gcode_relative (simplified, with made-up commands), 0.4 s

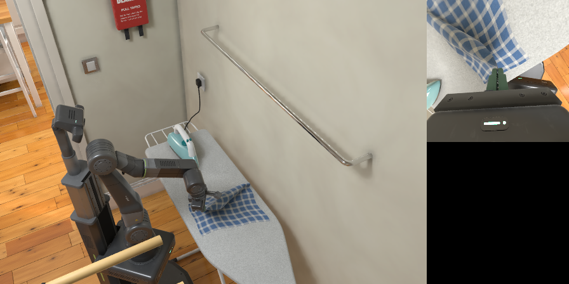R 310 148 975, 4 22 -97, 15 -97 -21, 2. Camera 732 -902 2372, -24 70 -67, 95 31 -3

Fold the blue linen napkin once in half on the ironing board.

G91 G1 X16.1 Y-27.1 Z-37.1 A10.5 B2.5 C-10.4 S0.0
